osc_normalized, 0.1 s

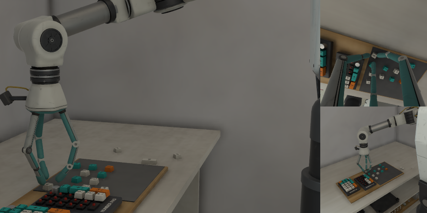R 574 -68 40, 0 0 -100, -28 -96 0, 26, tips 0 -19 200, 17 10 199, -17 10 199. Base. Camera 138 891 399, 20 -96 -20, -98 -20 1

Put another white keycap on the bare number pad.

[0.000, 0.000, 0.000, 0.000, 0.000, 0.000, 0.70, 0.000, 0.000, 0.000, 0.000, 0.000, 0.000, 0.000, 0.000, 0.000, 0.000, 0.000, 0.000]
